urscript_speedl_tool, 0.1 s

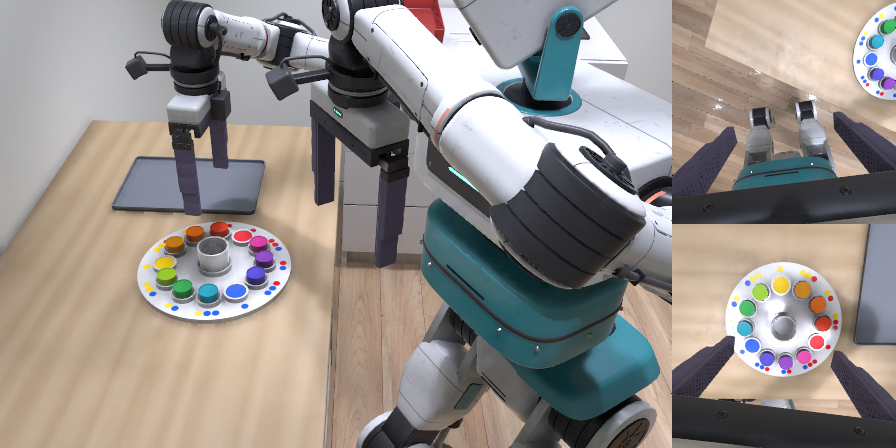R -196 608 929, 0 100 0, 17 0 98, 128. L 28 488 663, 0 100 0, -50 0 86, 128. Base. Camera 790, 1 59 80, 100 -2 0

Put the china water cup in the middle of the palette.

halt
